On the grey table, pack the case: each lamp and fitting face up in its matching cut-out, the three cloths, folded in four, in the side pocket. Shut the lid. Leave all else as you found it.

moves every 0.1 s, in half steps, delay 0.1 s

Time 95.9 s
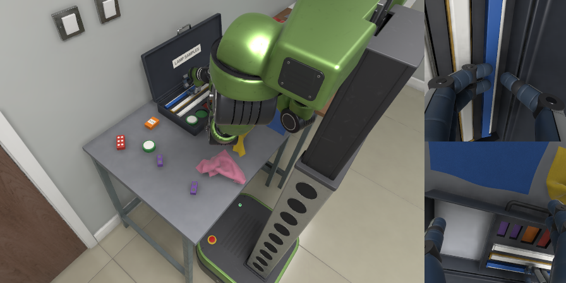C550 R554698522500600500468500405126t500425646i512574647m488574647e590685443 L479722522464589528431454556010t500516645i512488645m488488645e516672411

L497514497494500495500i500490503m500490503
L499514496m500489504
L498514494497500497500i500489504m500488504
Li500488504
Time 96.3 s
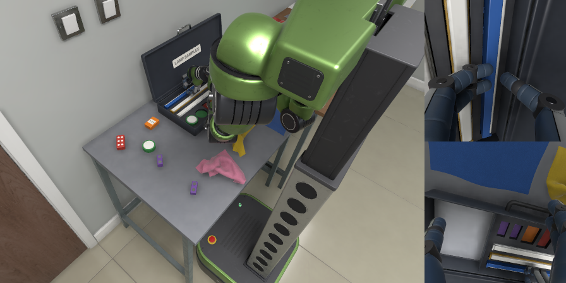C550 R554698522500600500468500405126t500425646i512574647m488574647e590685443 L479722523466590527430457557010t500516645i512489645m488489645e515671412

Li500487504m500487505
Lm500486505
Li500486505
L500514494i500486505m500485505
L502512493i500485505
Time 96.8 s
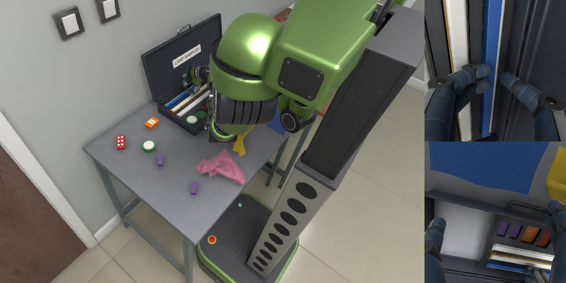C550 R554698522500600500468500405126t500425646i512574647m488574647e590685443 L479722523466590527430457557011t500516645i512488646m488488646e515671412

L502510493m500485505
L504504493m500485505
L504500493i500486504
L504494493m500487504
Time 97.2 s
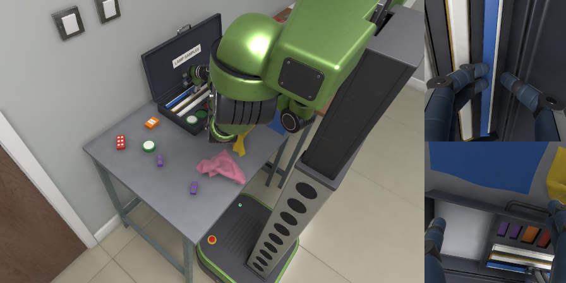C550 R554698522500600500468500405126t500425646i512574647m488574647e590685443 L480721522467591526430458557019t500516645i512479649m488480649e515671412

L502482493i500497501m500496501
L504476493i500499500
L504476493i500504498m500500499
Li500508497m500508497
